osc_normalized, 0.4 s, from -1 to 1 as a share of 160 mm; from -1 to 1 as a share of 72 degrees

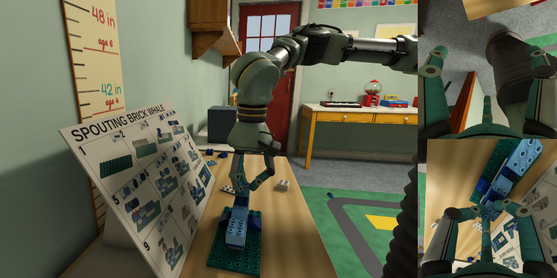R 584 -103 100, 2 0 -100, 97 -24 2, 22, tips 0 -12 144, 21 9 146, -21 8 146. L 345 113 325, 0 0 -100, 10 -100 0, 142, tips 0 82 147, 71 -41 147, -71 -41 147. Base. Camera 675 350 334, -1 -96 -27, -100 1 0

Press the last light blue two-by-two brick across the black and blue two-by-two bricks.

[0.000, 0.003, 0.000, 0.000, 0.000, 0.000, 0.89, 0.000, -0.006, 0.005, 0.000, 0.000, 0.000, 0.006, 0.007, 0.000, 0.000, -0.003, 0.000, 0.000, 0.000, 0.000, -1.00, 0.000, 0.000, 0.000, 0.000, 0.000, 0.000, 0.000, 0.000, 0.000, 0.000, 0.000, 0.000]
